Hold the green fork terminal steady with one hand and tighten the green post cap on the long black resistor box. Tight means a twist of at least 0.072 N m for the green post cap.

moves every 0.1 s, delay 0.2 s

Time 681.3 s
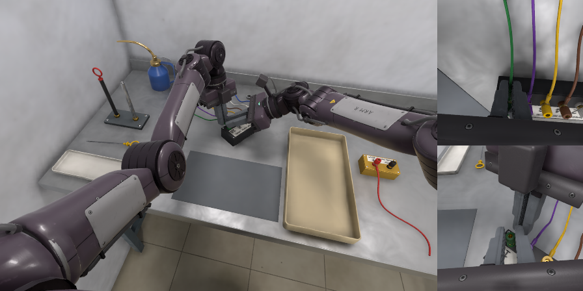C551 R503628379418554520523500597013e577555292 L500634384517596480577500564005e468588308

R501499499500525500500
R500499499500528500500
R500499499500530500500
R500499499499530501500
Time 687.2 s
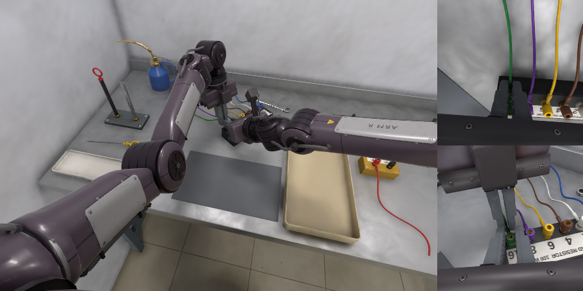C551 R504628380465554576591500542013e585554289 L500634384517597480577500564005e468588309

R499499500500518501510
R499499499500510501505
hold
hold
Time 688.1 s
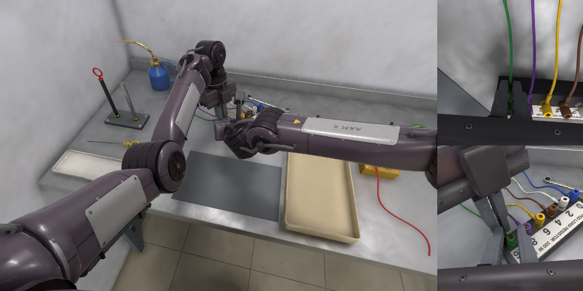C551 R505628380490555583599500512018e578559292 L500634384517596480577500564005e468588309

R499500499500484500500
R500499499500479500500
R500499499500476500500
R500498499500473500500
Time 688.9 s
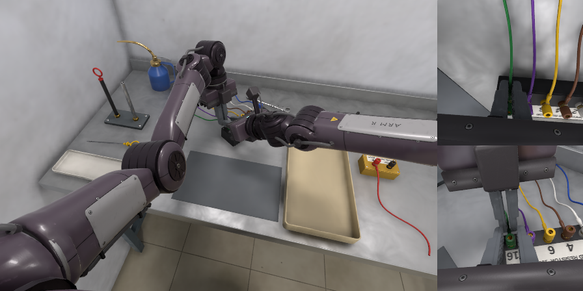C551 R504628380443555561574500568018e588552288 L500634384517596480577500564005e468588309

R499499497500470500500
R500500498500472500500
R500500498500475500500
R499500497500478500500
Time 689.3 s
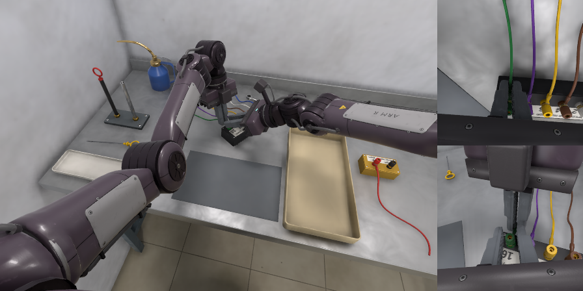C551 R504628380422555531537500593018e582555291 L500633384517597480577500564005e468588309

R499499498500482500494
R499499498500489500500
R500499498
hold
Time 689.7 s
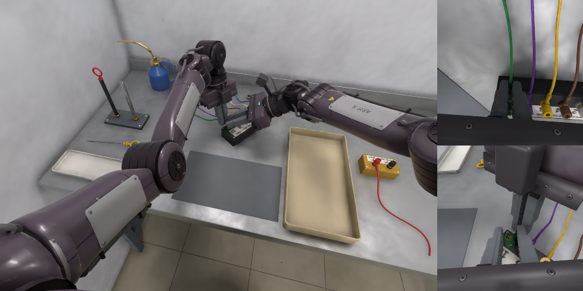C551 R503628379417555509511500599018e571561294 L500633384517596480577500564005e468588308

hold
R501499500501501500495
hold
R500499500500501500500
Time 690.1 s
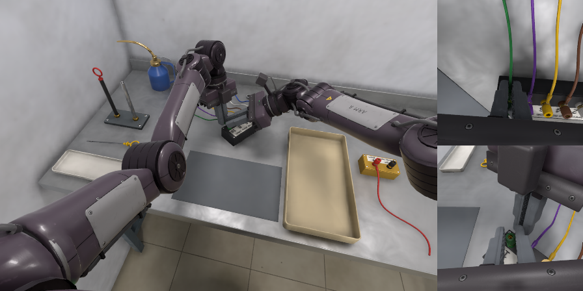C551 R503628379416554508510500599013e571561294 L500633384517597480577500564005e468588309

R500499500500502500500
R501499500500509500500
R501499500500517500500
R501499500500522500500
R501499500500524500500
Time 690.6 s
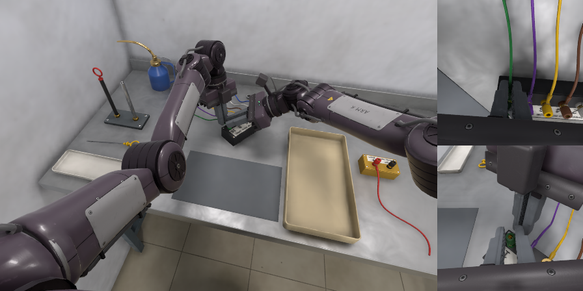C551 R503628379418554515519500598013e577557292 L500633384517596480577500564005e468588309

R501499500500526500500
R501499500500528500500e513493494 Le498496503
R500499500500530500500
R500499500500530500500
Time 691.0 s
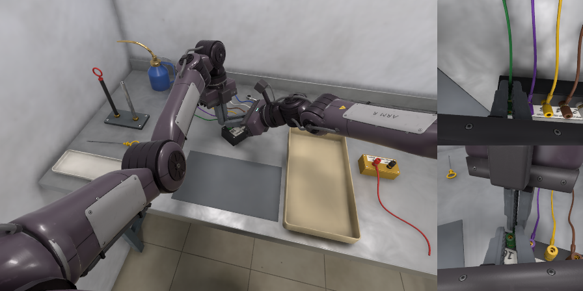C551 R504628380429554545554500584013e587552288 L500633384517596480577500564005e468587309

R500499500500530500500
R500499500500529501500
R500499500500527501500
R500499500499525500500
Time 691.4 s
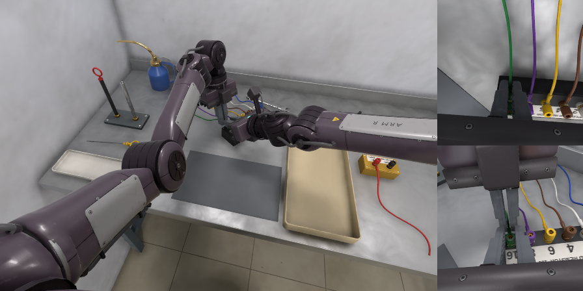C551 R504628380457554572586499551013e586553289 L500633384517596480577500564005e468587309

R500499500500522500500
R500499499500518500510
R500499499500511501505
hold
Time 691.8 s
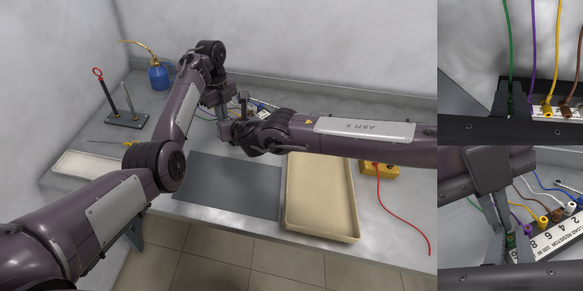C551 R505628380486554583598499518013e579558292 L500633384517596480577500564005e468587309

hold
hold
hold
hold
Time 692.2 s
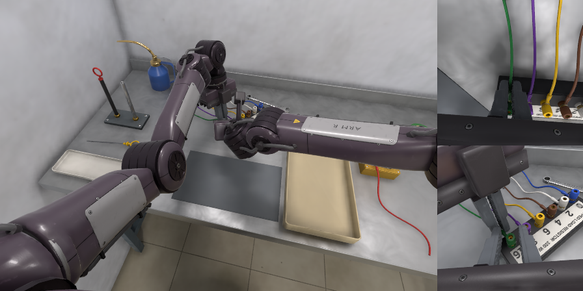C551 R505628381490554583599500511019e578559292 L500633384517596480577500564005e468588309

hold
R500499499500493500500
R499499499500486500500
R500499499500482500500e513486496
R500499498500479500500
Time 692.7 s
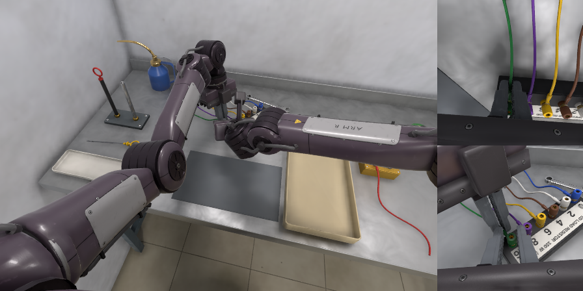C551 R504628381482555582598500521018e581557291 L500633384517596480577500564005e468587309

R499499498500478500500
R499499498500478500500
R500499498500480500500
R500498499501484500494
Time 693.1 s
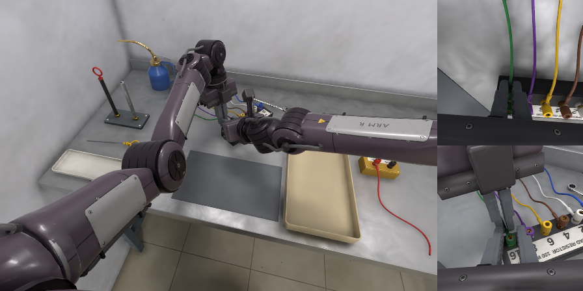C551 R504628380460555574588500547018e586552289 L500633384517596480577500564005e468587309

R500499499501491500500
hold
R500499499500499500495
hold
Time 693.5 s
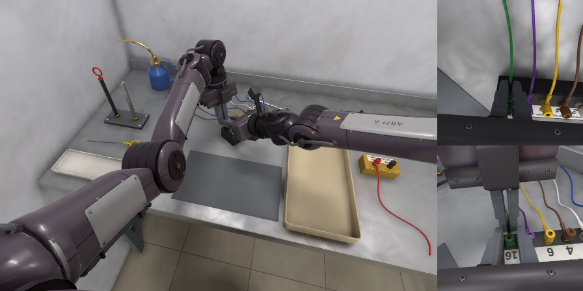C551 R504627380447554565577499564014e588551288 L500633384517596480577500564005e468587309

R500499499500500500495
R500499499500502500500
R500499499500507500500
R501499499500513500500
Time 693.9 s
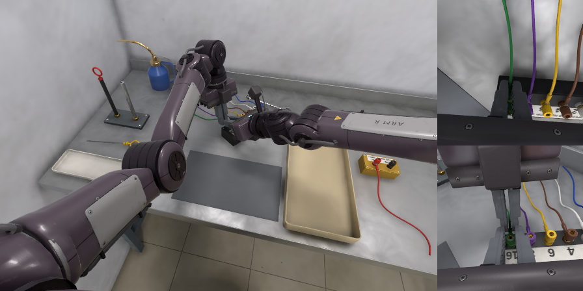C551 R504627380447554565577500564013e588551288 L500633384517596480577500564005e468587309

R501499500500518501500
R500500500500521501500e486504507
R500500499500522500500
R500500499499521500500
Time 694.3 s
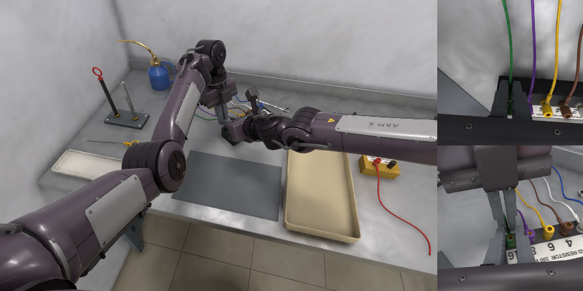C551 R504627381465554577591500541013e585552289 L500633384517597480577500564005e468587309

R500500499499519500500
R500500499500516500510
R500500499500509501505
hold
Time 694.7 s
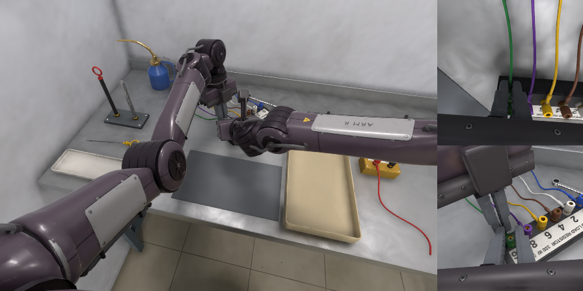C551 R505627381487555583599499516013e578556292 L500633384517596480577500564005e468587309

hold
hold
hold
R500499499
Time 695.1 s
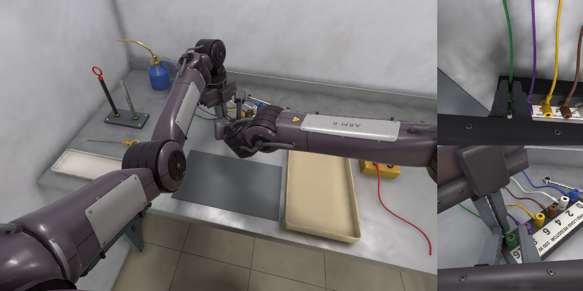C551 R505627381490555583599500511018e577557292 L500633384517596480577500564005e468587309

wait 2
R500499499500492500500
R499499498500484500500
R500499498500479500500
R500499499500476500500
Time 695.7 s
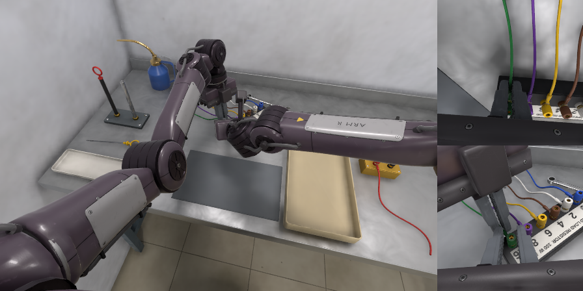C551 R504627381481555581597500523018e581554291 L500633384517596480577500564005e468587309

R499498499501473500500
R499499498501471500500
R500499498500470500500
R500499498500470500500
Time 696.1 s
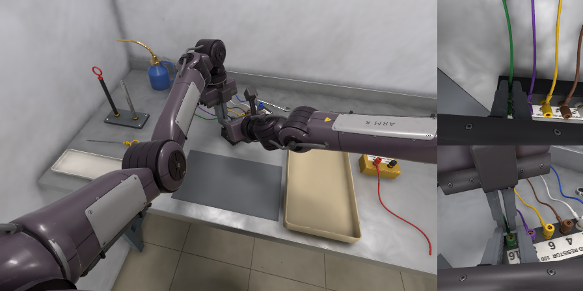C551 R504627380451555568581500558018e587551288 L500633384517596480577500564005e468587309

R499498498500472501500
R499499498500474501500
R499499498500477500500
R500500498500482500494
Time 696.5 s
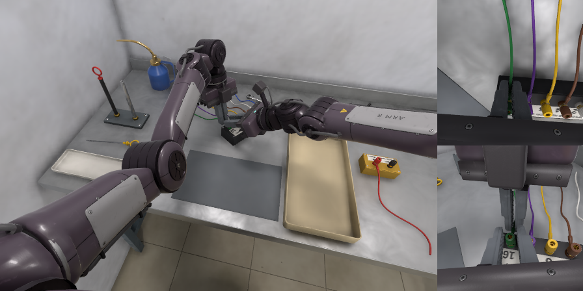C551 R504627380425554538546500589018e585552289 L500633384517597480577500564005e468587309

R500500499500490500500
hold
hold
R499499499500500500500
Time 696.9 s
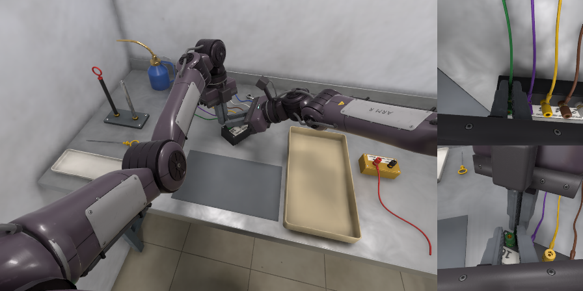C551 R504627380421554528534500594018e581554291 L500633384517596480577500564005e468587309

R500499500500500500495
hold
hold
R500500500500502500500
R500500500500508500500
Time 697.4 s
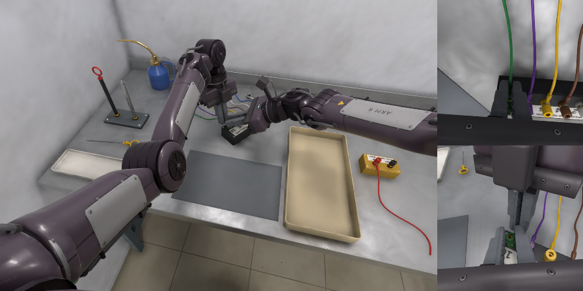C551 R504627379421554528533500594013e581554291 L500633384517597480577500564005e468587309

R500500501500516499500e508493497
R500500501500522499500
R500500501500524500500
R500500500500526500500
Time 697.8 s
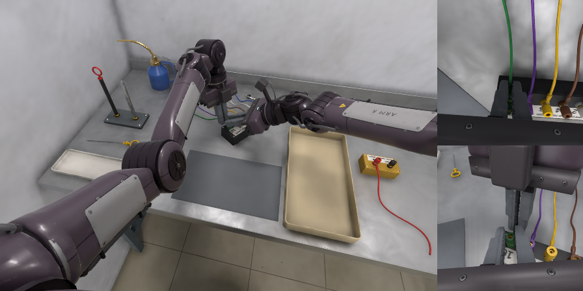C551 R504628380427555540548500588013e585552289 L500633384517597480577500564005e468587309

R500500500500528500500
R500500500500529501500e493502504
R500500500500529501500
R500500500499527500500
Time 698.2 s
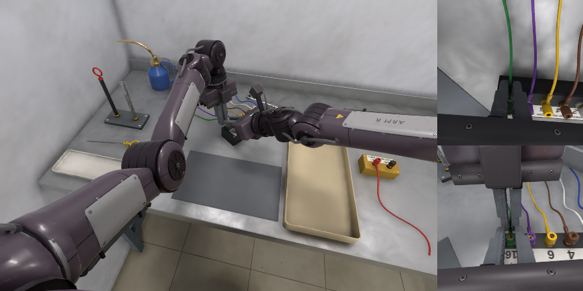C551 R504628380449555567580499561013e587551288 L500633384517597480577500564005e468587309

R500500500499525500500
R500500500500522501500
R500500499500518501510
R499500499500511500505
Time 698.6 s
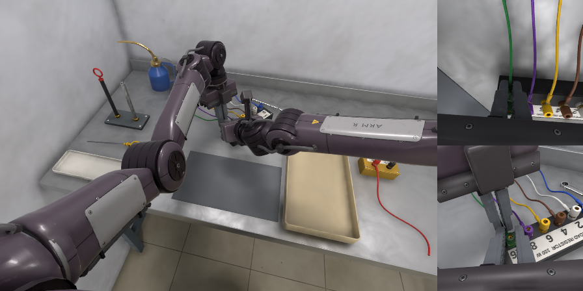C551 R505628381480555581597500525013e580555291 L500634384517597480577500564005e468587309

hold
hold
hold
hold
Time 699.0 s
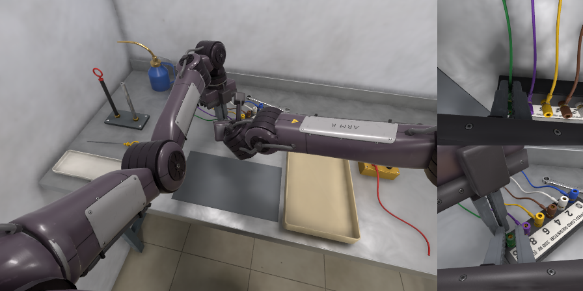C551 R505628381491555583599499511014e577558292 L500634384517596480577500564005e468588309

hold
hold
R500498499500492500500
R500499499500483500500
R500499499500478501500
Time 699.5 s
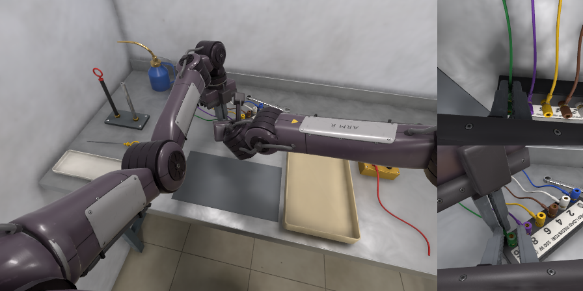C551 R504628380489555583599500513019e578557292 L500634384517596480577500564005e468588309

R499499499500475501500
R499499498500472500500
R499499498500470500500
R499498498501469501500
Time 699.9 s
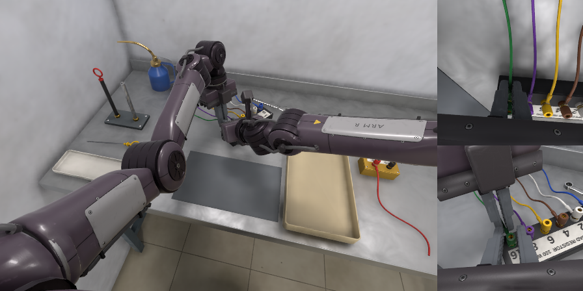C551 R504628381462555574589500546018e586552289 L500634384517596480577500564005e468587309

R499499498500469501500
R499500498500471500500
R499499498500473500500
R500499498500477500500
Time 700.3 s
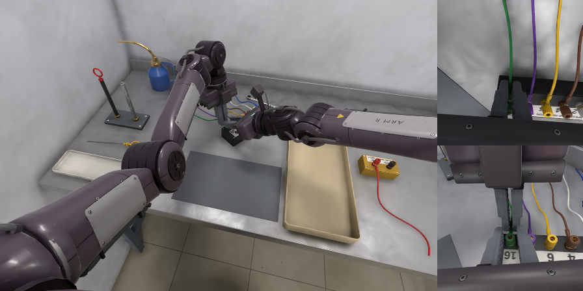C551 R504628380433555550559500580018e586552289 L500634384517596480577500564005e468588309

R500499498500481500494
R499500499500489500500
R499500499
hold
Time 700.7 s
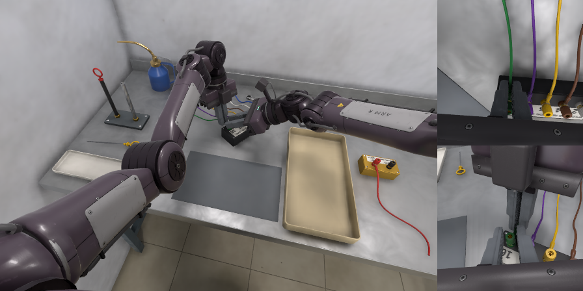C551 R504628380420555526531500595018e579556291 L500634384517596480577500564005e468588309

R501499499500500500495
hold
R500499499500502500500
R500499500500509500500
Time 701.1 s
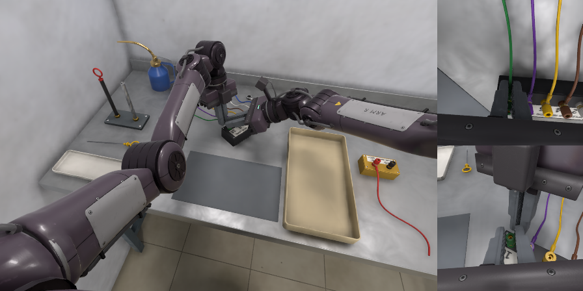C551 R503628379420554524529500596013e579556292 L500634384517596480577500564005e468588309

R500499500500516500500
R501499500500522500500e512491495 Le498496504
R501499500500525500500
R501499500500527500500
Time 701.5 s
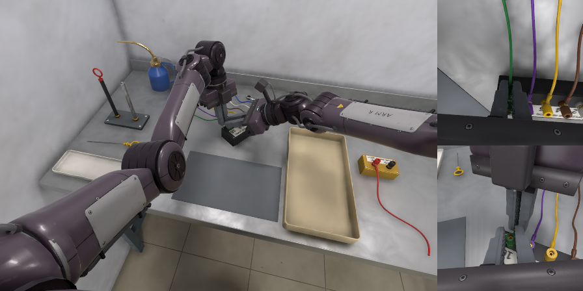C551 R503628380425554538545500589013e584552290 L500634384517596480577500564005e468587309

R501499500500529500500
R501499500500530500500
R500499500500530500500
R500500500499528500500
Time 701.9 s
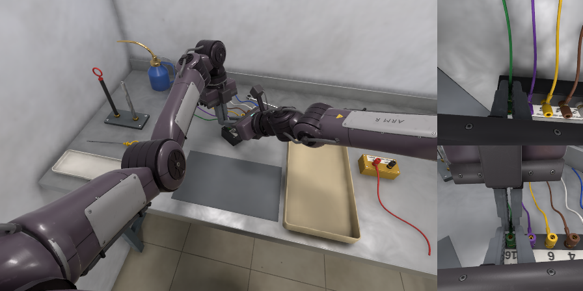C551 R504628380448554566578500562013e587551288 L500633384517596480577500564005e468587309

R500500500500526501500
R500500499500523501500
R500499499500519500510
R500499499500511500505
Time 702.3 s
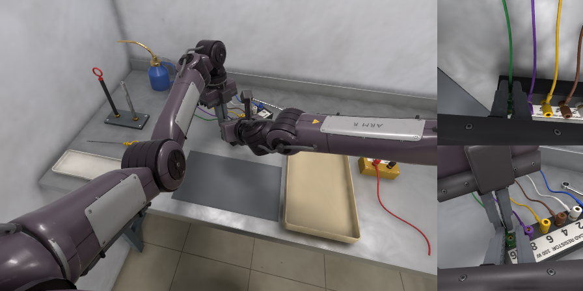C551 R505628381479554582597500525013e580555291 L500633384517596480577500564005e468587309

hold
hold
hold
hold
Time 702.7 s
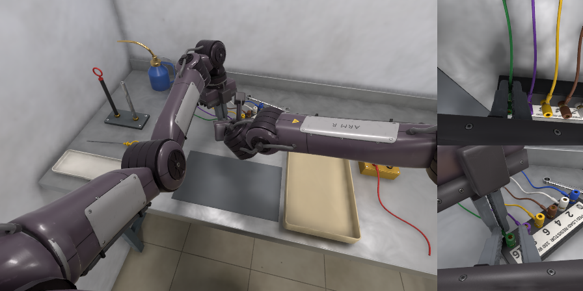C551 R505628381491554584599500511020e577557292 L500633384517596480577500564005e468587309

hold
R500500499
hold
hold
hold
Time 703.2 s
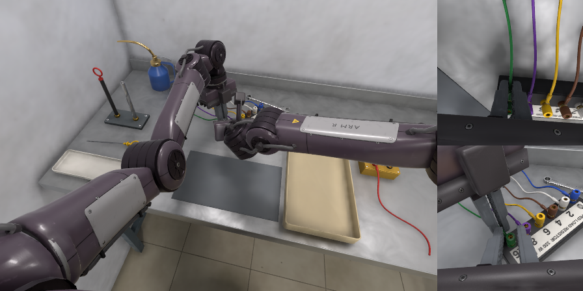C551 R505628381490554583599500512018e577557292 L500633384517596480577500564005e468587309

R499499499500493500500
R499499499500486500500
R501499499500482500500
R500499499500479500500e512486495
R499499498500478500500
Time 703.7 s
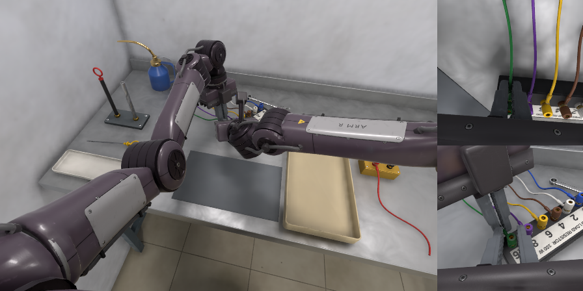C551 R504628381479554581597500525018e582554291 L500633384517596480577500564005e468587309

R500498498500478500500
R500499498500480500500
R500499499500484501494
R499499499500491501500
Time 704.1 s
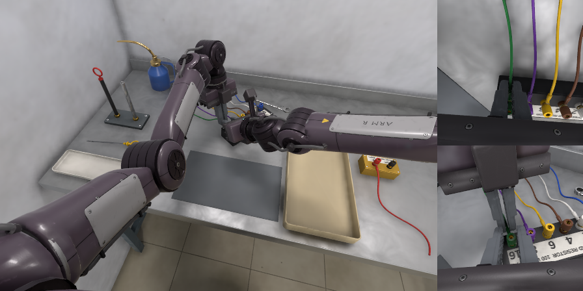C551 R504628380455555570584499554018e586550289 L500633384517596480577500564005e468587309

R500499499
hold
R501500499500500500495
hold
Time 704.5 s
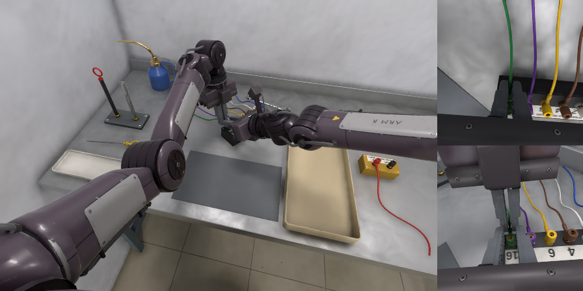C551 R504628380446554565577500564014e587550288 L500633384517596480577500564005e468587309

R501500499500501500500
R501500499500507500500
R501500499500514499500
R501500499499518499500
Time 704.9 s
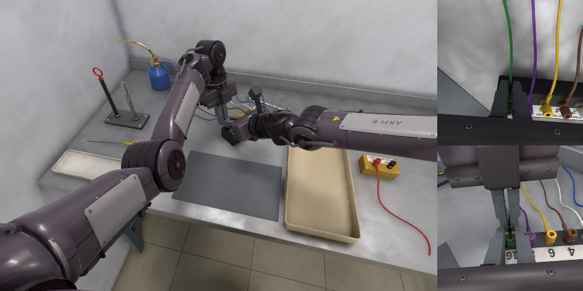C551 R504628380449554567579500561013e587550288 L500633384517596480577500564005e468587309

R501500500499521500500
R500500499500522500500
R500500499500521500500
R500500499500519501500
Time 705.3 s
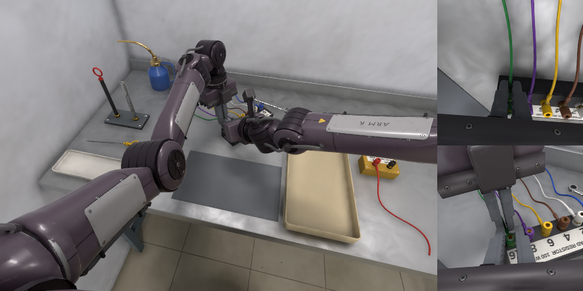C551 R505628381472554579594499534014e583552290 L500633384517596480577500564005e468587309

R500500499500516501510
R500500499500509500505
hold
hold
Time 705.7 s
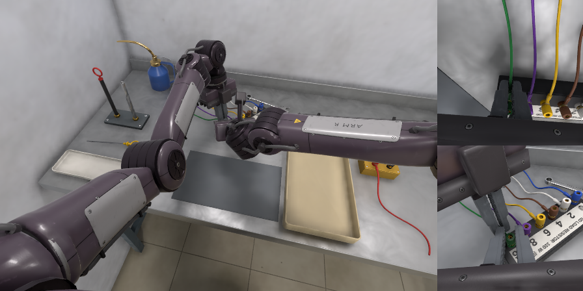C551 R505628381491554584599499512017e577557292 L500633384517596480577500564005e468587309

hold
hold
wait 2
R499499499500494500500
R499499499500488500500
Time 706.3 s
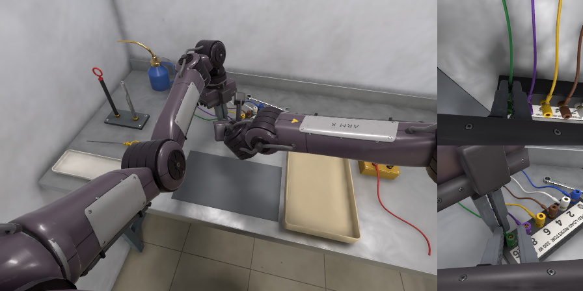C551 R505628381490554583599500512018e577557293 L500633384517596480577500564005e468587309

R500499499500484500500
R500499499500481501500
R500498499500479500500
R499499498500480500500
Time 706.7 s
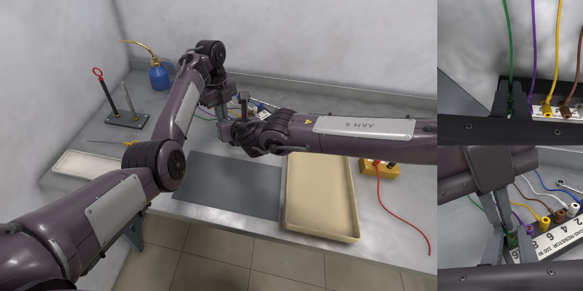C551 R504628381472554579594500534018e582552290 L500633384517596480577500564005e468587309

R499499498500482500500e504494498
R500499498500485500494
R499498499500491500500
hold
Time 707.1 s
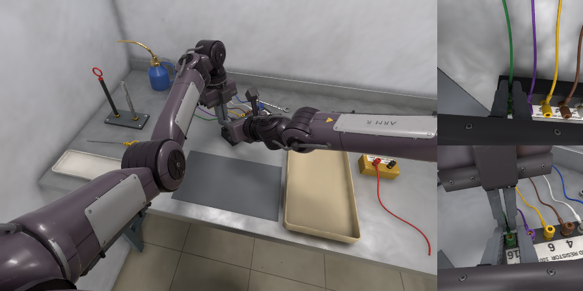C551 R504628380452555568582500558018e586549289 L500633384517596480577500564005e468587309

hold
R500500499500500500495
hold
R500500499500501500500
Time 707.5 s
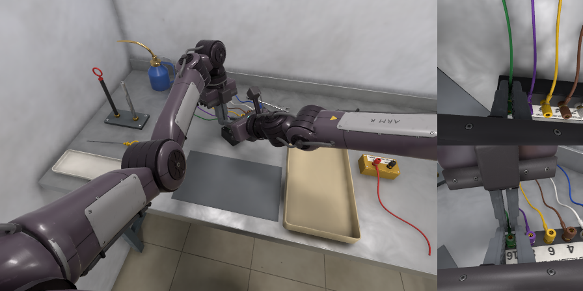C551 R504628380450555567580500560013e586549289 L500633384517596480577500564005e468587309

R500500499500507500500
R501500499500513500500
R501500499500516500500
R500500499500518500500
R500500499500520500500
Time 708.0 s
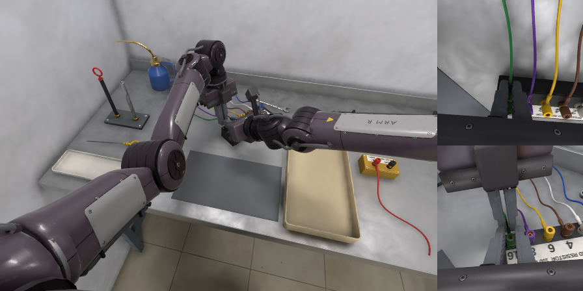C551 R504628380459554573587500549013e584550290 L500633384517596480577500564005e468587309

R500500499499520501500
R500500499499517501500
R500500499500514500510
R500500499500508500505
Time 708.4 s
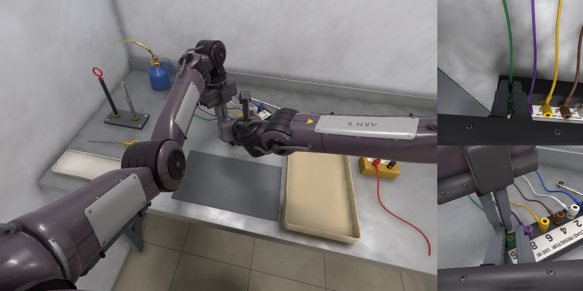C551 R505628381482554582598500522014e579554292 L500633384517596480577500564005e468587309

hold
hold
R500499499500500500500
hold
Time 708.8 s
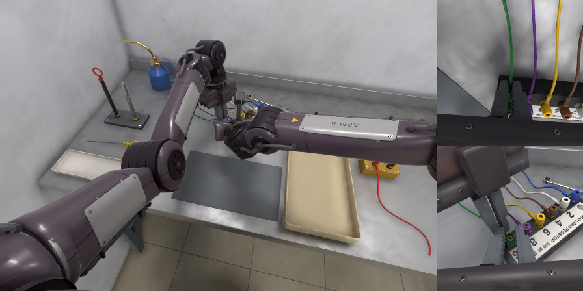C551 R505628381490554583599500512024e577556293 L500633384517596480577500564005e468587309

hold
hold
R500499499
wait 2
L500499498501500501510
L500499498501500501509
L500499498500500500500
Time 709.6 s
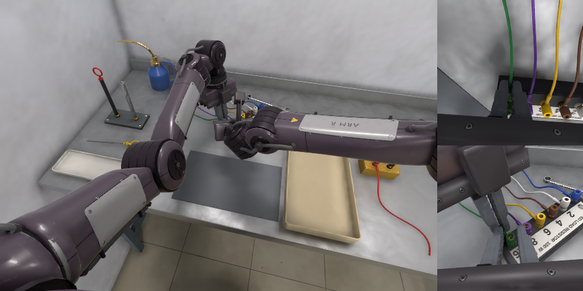C551 R505628381490554583599500512018e577556293 L500633384517597480577500564005e468587309

hold
hold
hold
R500496496 L500495498
